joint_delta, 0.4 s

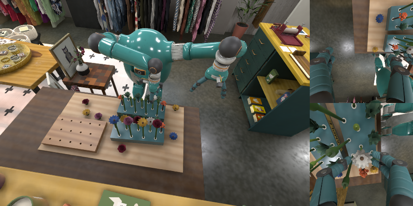R joints 139 23 -91 83 -58 80 87, 397 128 172, -2 0 -100, -100 6 2, 47, tips 0 -32 145, 12 32 146, -12 32 147. L joints 136 94 -84 91 -66 115 -60, 426 395 324, 0 0 -100, 0 -100 0, 126, tips 0 75 145, 12 -74 147, -12 -74 147. Torso joints 432. Base. Camera 934 208 823, -61 -8 -79, -19 98 5

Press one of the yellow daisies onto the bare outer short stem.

R513506511489513521493511t500494500i500506500m500504500 B500500500
